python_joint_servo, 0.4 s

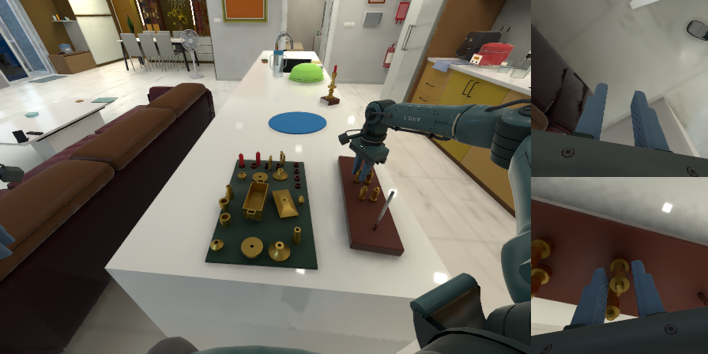R joints 102 61 -120 62 -75 75 -88, 505 -525 68, 0 0 -100, 100 -9 0, 27. L joints 101 53 -106 78 -83 85 -51, 530 362 122, 0 1 -100, -97 -25 0, 27. Torso joints 446. Base. Head -22 38. Camera 109 -32 486, 73 -29 -62, -37 -93 0
right.servo_j([1.781, 1.066, -2.100, 1.079, -1.311, 1.315, -1.531])
right.gripper.move(0.027)
left.servo_j([1.762, 0.923, -1.841, 1.369, -1.441, 1.486, -0.892])
left.gripper.move(0.027)
torso.move(0.446)
base.move(0.000, 0.000, 0.000)
head.move(-0.383, 0.664)

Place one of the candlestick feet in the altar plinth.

right.servo_j([1.830, 1.056, -2.072, 1.065, -1.292, 1.393, -1.497])
left.servo_j([1.761, 0.922, -1.842, 1.368, -1.441, 1.485, -0.892])
